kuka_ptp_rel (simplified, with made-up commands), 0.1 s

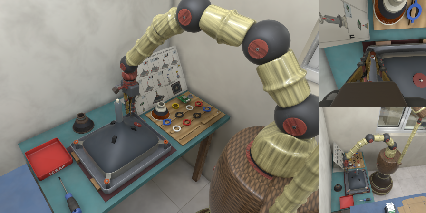R joints 2 43 30 66 0 40 98, 719 -22 71, 1 0 -100, -98 18 -1, 15. Torso joints 227. Base. Camera 81 609 834, 45 -63 -63, -79 -61 5

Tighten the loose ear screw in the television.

PTP_REL {A1 0.04, A2 -0.33, A3 0.26, A4 0.37, A5 0.11, A6 -0.42, A7 -12.83}
